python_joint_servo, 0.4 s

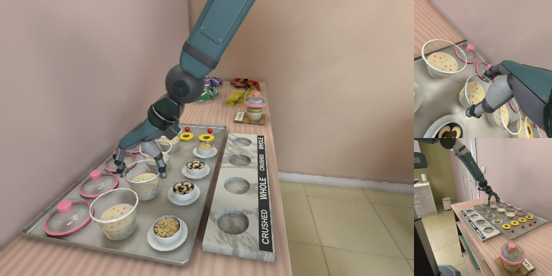R joints -66 90 57 -4 0, 325 622 67, 0 0 -100, 41 91 0, 82, tips 15 -3 124, 21 94 125, 4 94 125. Torso joints 959. Base. Camera -125 596 375, 85 -25 -46, -30 -95 -2
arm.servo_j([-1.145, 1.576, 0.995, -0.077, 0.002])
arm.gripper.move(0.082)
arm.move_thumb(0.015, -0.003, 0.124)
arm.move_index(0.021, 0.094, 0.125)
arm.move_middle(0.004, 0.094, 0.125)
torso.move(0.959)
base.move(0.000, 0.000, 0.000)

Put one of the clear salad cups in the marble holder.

arm.servo_j([-1.145, 1.567, 1.005, -0.079, 0.002])
arm.gripper.move(0.067)
arm.move_thumb(0.015, 0.007, 0.126)
arm.move_index(0.020, 0.089, 0.127)
